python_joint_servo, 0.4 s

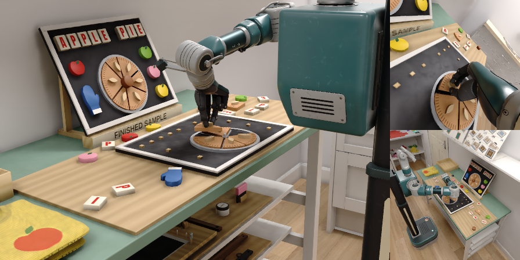R joints 89 37 -101 117 -110 116 -23, 452 -155 70, 0 -2 -100, 19 -98 2, 7, tips 15 37 124, 23 60 125, 6 59 124, -10 43 56, -22 41 51. Torso joints 629. Base. Camera -315 965 480, 56 -77 -30, -81 -58 -2
arm.servo_j([1.556, 0.653, -1.767, 2.049, -1.925, 2.023, -0.397])
arm.gripper.move(0.007)
arm.move_thumb(0.015, 0.037, 0.124)
arm.move_index(0.023, 0.060, 0.125)
arm.move_middle(0.006, 0.059, 0.124)
arm.move_ring(-0.010, 0.043, 0.056)
arm.move_little(-0.022, 0.041, 0.051)
torso.move(0.629)
base.move(0.000, 0.000, 0.000)

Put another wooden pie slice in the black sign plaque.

arm.servo_j([1.556, 0.658, -1.768, 2.048, -1.928, 2.021, -0.403])
arm.gripper.move(0.000)
arm.move_thumb(0.016, 0.053, 0.118)
arm.move_index(0.021, 0.050, 0.121)
arm.move_middle(0.005, 0.054, 0.122)
arm.move_ring(-0.011, 0.043, 0.055)
arm.move_little(-0.021, 0.041, 0.052)
